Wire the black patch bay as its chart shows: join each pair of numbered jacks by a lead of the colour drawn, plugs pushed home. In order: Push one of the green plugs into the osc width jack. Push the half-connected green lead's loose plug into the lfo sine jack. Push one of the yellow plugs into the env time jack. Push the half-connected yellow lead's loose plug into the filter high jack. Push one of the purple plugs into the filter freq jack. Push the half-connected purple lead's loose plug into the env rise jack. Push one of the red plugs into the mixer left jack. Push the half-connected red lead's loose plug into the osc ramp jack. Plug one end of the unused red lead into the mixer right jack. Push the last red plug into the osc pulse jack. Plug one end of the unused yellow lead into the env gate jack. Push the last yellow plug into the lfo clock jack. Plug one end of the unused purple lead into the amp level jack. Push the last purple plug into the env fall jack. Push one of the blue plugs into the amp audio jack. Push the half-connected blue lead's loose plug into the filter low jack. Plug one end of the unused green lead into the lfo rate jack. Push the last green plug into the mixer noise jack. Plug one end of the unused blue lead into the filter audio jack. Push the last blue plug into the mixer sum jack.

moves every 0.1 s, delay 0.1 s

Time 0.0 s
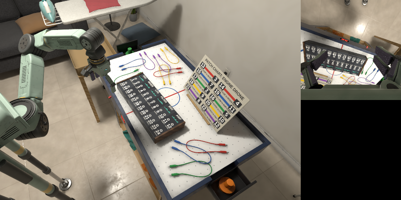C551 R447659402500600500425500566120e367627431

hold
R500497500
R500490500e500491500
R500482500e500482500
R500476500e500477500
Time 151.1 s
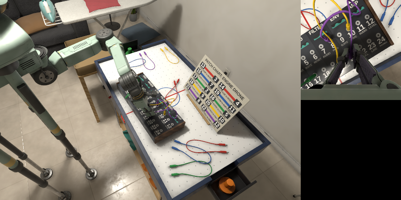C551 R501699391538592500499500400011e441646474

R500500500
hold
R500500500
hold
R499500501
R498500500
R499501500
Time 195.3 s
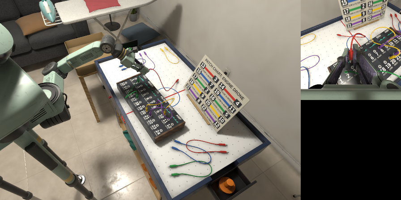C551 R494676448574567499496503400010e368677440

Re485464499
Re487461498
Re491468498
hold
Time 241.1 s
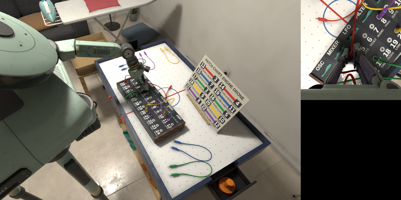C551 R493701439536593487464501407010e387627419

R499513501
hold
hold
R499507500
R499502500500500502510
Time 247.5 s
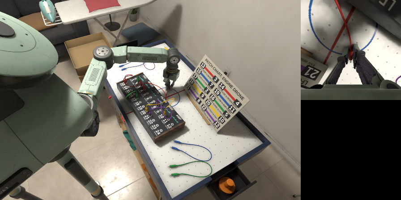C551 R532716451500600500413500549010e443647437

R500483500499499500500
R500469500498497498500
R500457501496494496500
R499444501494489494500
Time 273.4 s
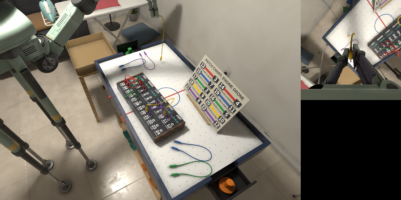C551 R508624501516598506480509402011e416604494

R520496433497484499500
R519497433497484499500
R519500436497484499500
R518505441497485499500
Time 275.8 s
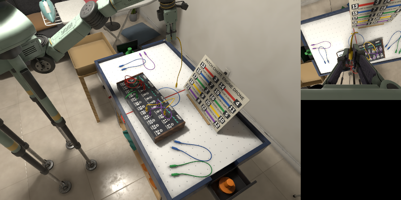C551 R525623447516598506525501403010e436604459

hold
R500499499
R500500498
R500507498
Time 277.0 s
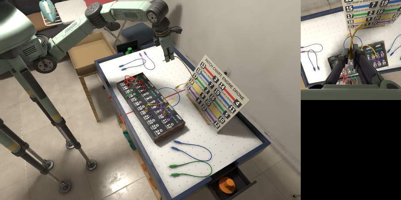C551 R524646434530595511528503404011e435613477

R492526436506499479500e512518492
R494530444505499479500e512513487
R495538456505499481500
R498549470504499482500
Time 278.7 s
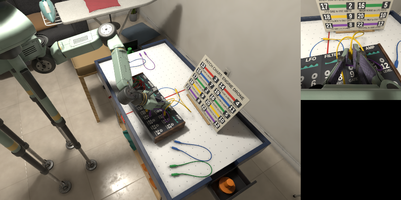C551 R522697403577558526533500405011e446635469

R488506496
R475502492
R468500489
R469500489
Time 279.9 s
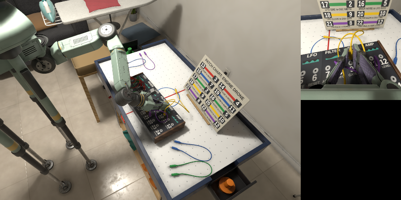C551 R520697402577558527533500406011e447635468

hold
hold
hold
hold
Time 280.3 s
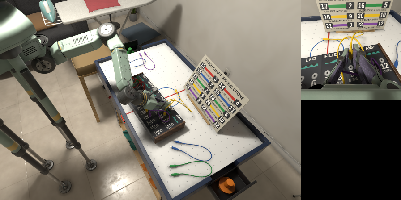C551 R522696403577558527533500405011e446635469

hold
R500504500
R499508499
R495507498
R491503496
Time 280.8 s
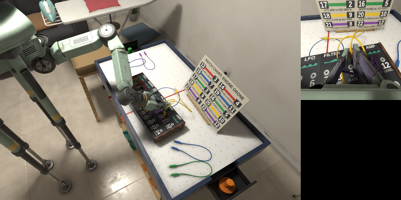C551 R522698403577558527533500406011e447636469

R492503497
R495505498
R497505499
R495507499500500502500
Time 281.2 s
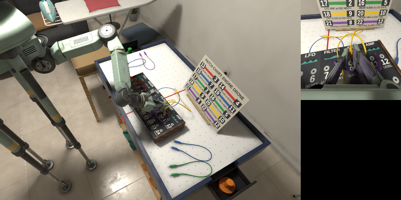C551 R519699402577557527533500405011e447637468

R495507498498500507500
R496505499496500512500
R496504499495500516500
R494502498495500517500
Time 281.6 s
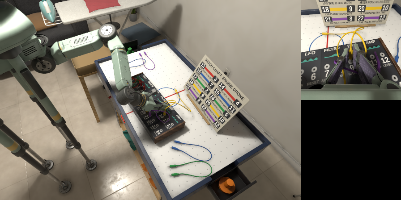C551 R519699402572565525533500406011e447637469

R493502498495500518500
R492502497494500518500
R494503497494501517500
R496503498494501517500
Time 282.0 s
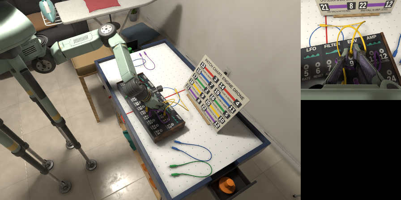C551 R517699401555581520534500406011e446637471

R496503498495501516500
R496502498495500515500
R497502498496500510500
R499501499498500505500
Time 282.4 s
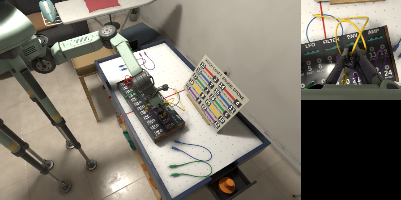C551 R516699401537592513533500406011e447639470

hold
hold
R499503499500500500490
R499505499
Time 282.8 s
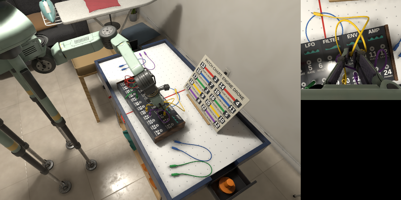C551 R517699401536592513533500406011e447640470

R500507499
R500509499
R500511500
R500513500
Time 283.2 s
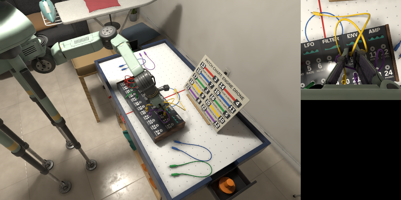C551 R517700401536592513533500406010e447640470

R500515500
R500514499
hold
hold
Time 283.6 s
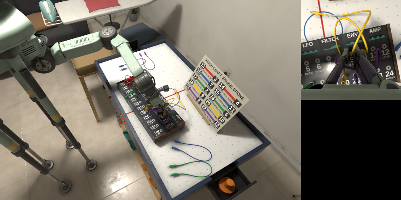C551 R517701401537592513533500406010e447641470

hold
R500508500
R500502500500500501510
R500501499500500501509
R500499499
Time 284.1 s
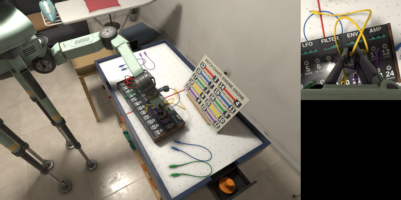C551 R517702401536592513533501406015e447641470

hold
hold
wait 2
R499497500
R497493499
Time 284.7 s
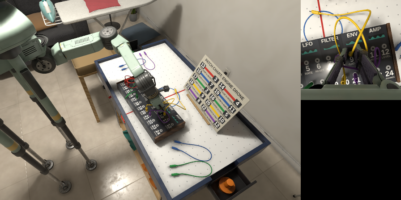C551 R517701401536592513533500406020e447641470

R495486499
R494478498499500501500
R494466497
R494455497500500502500
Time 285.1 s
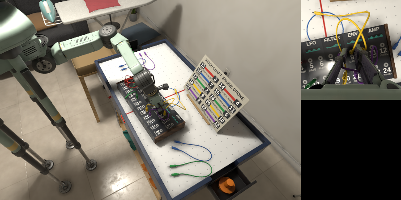C551 R515697401535593512533500406020e446638471

R495447498500500503500
R498442499499500504500
R500440500499500505500
R500439500499500505500
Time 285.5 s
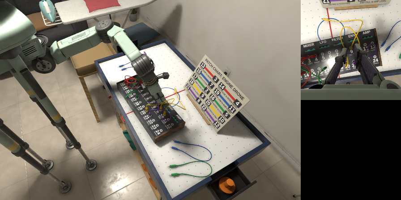C551 R513679400533594511533500406020e445629469

R500446500499500504500
R500454500499500503500
R501469501499500502500
R501480500
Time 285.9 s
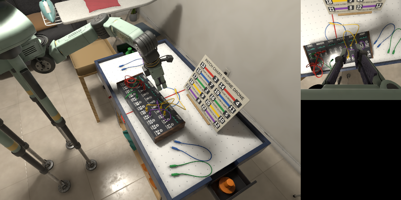C551 R513653400526596509533500405020e443619462

R501490501
R500497500
hold
hold
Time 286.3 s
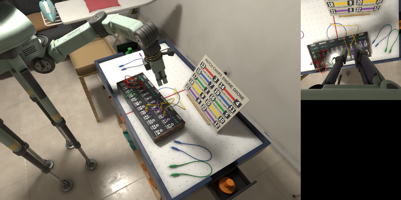C551 R513647400526596509533500405020e442616461

R500500500500500501500
hold
R500501500500500500500 B504500500
B516499500
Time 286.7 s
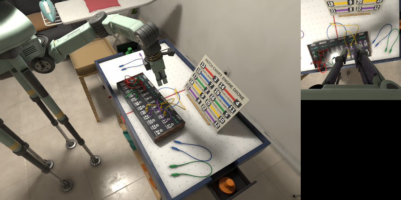C551 R513647400525597509533500405020e442616460

B529499500
B534499500
B526500500
R499498499
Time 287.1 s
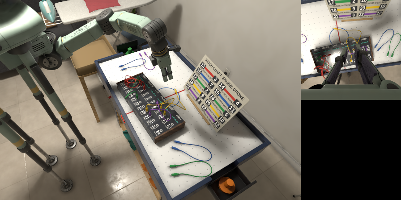C551 R521648409525596509533500406020e449616468

hold
hold
hold
hold
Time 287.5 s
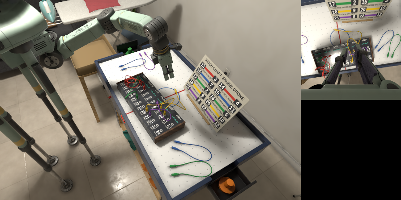C551 R521647409525596509533500405020e451616470

hold
hold
R502501504501505501506
R504503509502511503500
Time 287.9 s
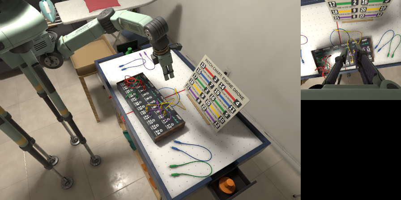C551 R522647409525596509532500405020e450616470

R508505518504520505500
R511506525505529506500
R514508533506539508500
R516509537506545509500
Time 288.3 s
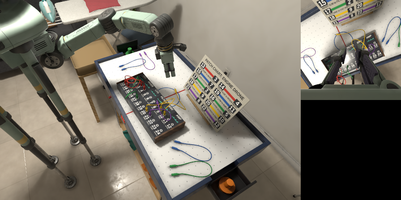C551 R525649417521598507499507400026e451618472

R517511539506549510500
R516511538505549509500
R515515536504547508500
R515520534502544507500
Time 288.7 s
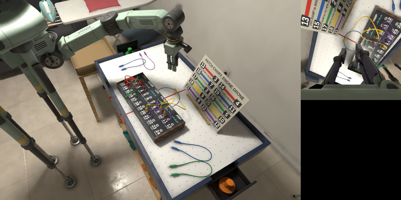C551 R532654433510599503435509425026e452622475

R514531525501537505500
R512543518501531504500
R510555510500523503500
R509564504500518503500
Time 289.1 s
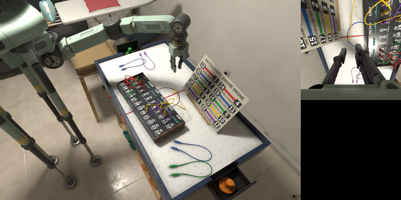C551 R537668443503600501406503465026e454629475

R509566500500513502500
R508561499500510501500
R506552499500508500500
R505541499500505500500
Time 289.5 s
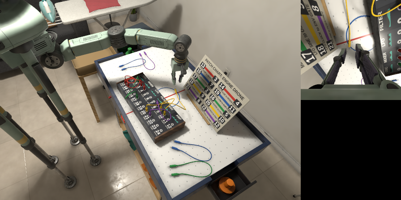C551 R540695444500600500401500483026e456642476

R503525500
R502514500500501500500
R501506500
hold
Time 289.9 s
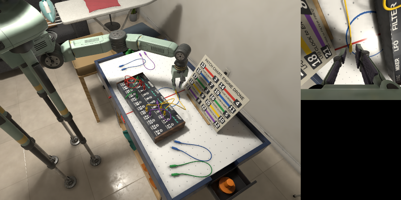C551 R542705443500600500401500487026e457649475

hold
hold
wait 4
R500507500499499500500
R500514499499498500500
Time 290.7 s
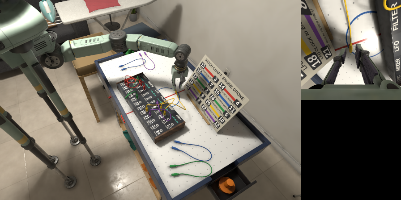C551 R542705443500600500401500486026e457649475

R500521500
R500524499500499500500
R500521500
R500514500
